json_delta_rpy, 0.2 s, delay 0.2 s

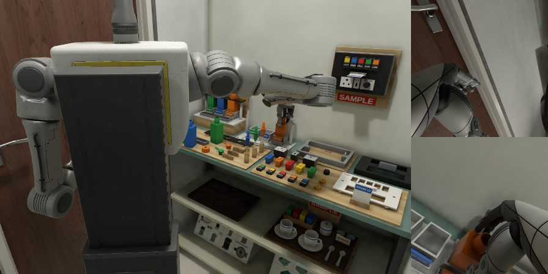R 630 -635 119, 1 2 -100, 74 -68 0, 60, tips 12 13 134, 26 89 135, 7 89 135, -11 44 71. L 205 317 441, -28 33 90, 0 -94 35, 104, tips 9 10 133, 25 -112 135, 6 -113 135, -11 -113 131. Base. Camera -701 -161 612, 92 -5 -39, -6 -100 0

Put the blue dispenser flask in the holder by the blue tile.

{"right": {"position": {"x": -0.8, "y": 20.6, "z": 28.1}, "rotation": {"roll": -0.1, "pitch": -0.1, "yaw": 6.8}, "grip": 0.60}}
